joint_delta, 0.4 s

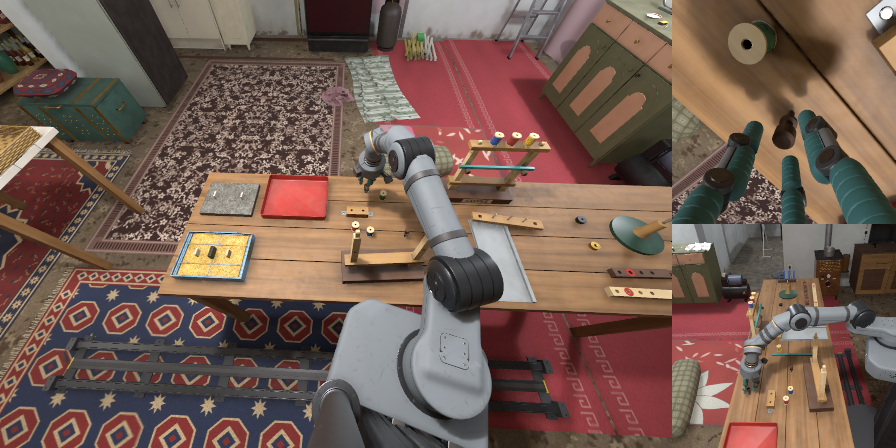R joints -2 -30 73 55 -18 45 -82, 699 281 57, 22 6 -97, -93 -27 -23, 38. Torso joints 837. Base. Camera 5 191 855, 49 17 -86, 32 -95 0

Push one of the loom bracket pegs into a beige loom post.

R493510522483502491500501 B500500500
